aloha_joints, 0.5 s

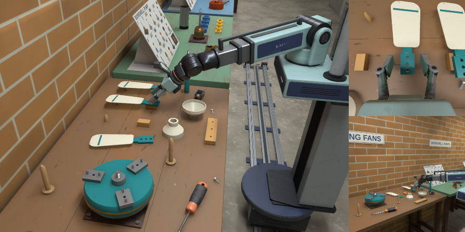R joints -29 81 31 67 -29 -44 -137, 694 268 929, 71 0 -71, 1 -100 1, 62. Torso joints 683. Base. Camera 437 1435 1601, 11 -83 -54, -99 -15 2
[-0.506, 1.420, 0.031, 0.067, -0.514, -0.768, -2.392, 0.64, 0.683, 0.000, 0.000, 0.000]

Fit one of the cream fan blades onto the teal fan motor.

[-0.501, 1.395, 0.035, 0.071, -0.527, -0.745, -2.380, 0.23, 0.683, 0.000, 0.000, 0.000]
